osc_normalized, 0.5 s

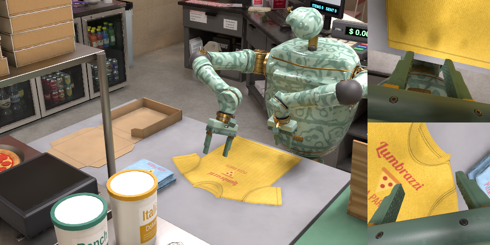R 589 -150 967, 39 -4 -92, 80 -48 36, 79. L 286 -7 912, -24 2 -97, -8 -100 -1, 45. Base. Camera 1872 635 1810, -73 -53 -43, -58 81 -1

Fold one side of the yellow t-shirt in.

[0.106, 0.150, -0.058, -0.203, 0.067, 0.511, -0.28, -0.003, 0.001, -0.043, 0.000, 0.000, 0.000, 0.18, 0.000, 0.000, 0.000]
